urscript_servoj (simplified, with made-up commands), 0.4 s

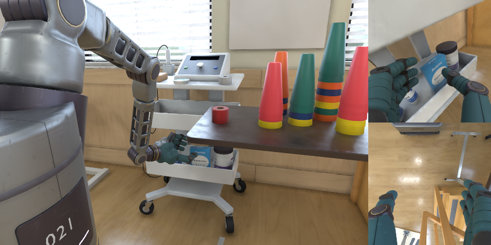R joints -35 58 -17 73 -4 58 -63, 748 129 903, 0 0 -100, 0 100 0, 202, tips 0 -119 232, 37 116 235, 0 116 235, -37 116 235. L joints 90 87 -16 69 -27 -79 86, 81 1016 472, 48 84 -25, 78 -53 -32, 75, tips 0 53 232, 37 -50 235, 0 -50 234, -37 -50 235. Torso joints 23. Camera 484 -278 1102, -29 90 -33, 95 30 -3
right: servoj([-0.6063, 1.0147, -0.2995, 1.2796, -0.0745, 1.0159, -1.1012])
right: rq_move(0)
right: set_thumb([0.000, -0.119, 0.232])
right: set_index([0.037, 0.116, 0.235])
right: set_middle([0.000, 0.116, 0.235])
right: set_ring([-0.037, 0.116, 0.235])
left: servoj([1.5631, 1.5177, -0.2783, 1.2048, -0.4716, -1.3874, 1.4993])
left: rq_move(161)
left: set_thumb([0.000, 0.053, 0.232])
left: set_index([0.037, -0.050, 0.235])
left: set_middle([0.000, -0.050, 0.234])
left: set_ring([-0.037, -0.050, 0.235])
set_torso([0.023])

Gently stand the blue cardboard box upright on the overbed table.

right: servoj([-0.6054, 1.0156, -0.2993, 1.2781, -0.0743, 1.0169, -1.1019])
left: servoj([1.5760, 1.5909, -0.3388, 0.9555, -0.5611, -1.2865, 1.5575])
left: set_index([0.037, -0.050, 0.234])
